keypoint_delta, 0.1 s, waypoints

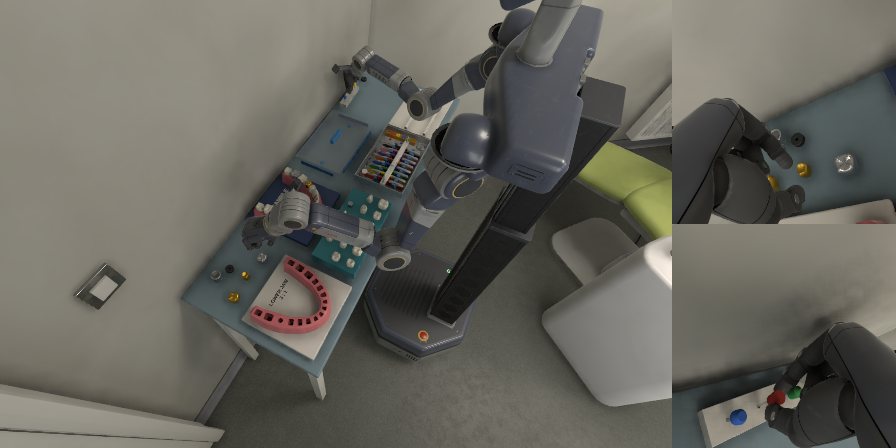R 56 970 1307, 0 100 0, -30 0 95, 1, tips 15 36 124, 16 59 125, 6 44 71, -10 40 62, -21 39 56. L -198 851 485, 0 100 0, 97 0 -23, 8, tips 15 -31 124, 15 -63 125, 6 -44 75, -10 -40 66, -21 -39 60. Base. Camera 1025, 0 84 54, 100 0 0

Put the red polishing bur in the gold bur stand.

R501484500498500496496500504t501507498i501495499m500500496r500500497l500500497 L500500499504501500495500503t500501501i499499500m500500500l500500500 B500500500
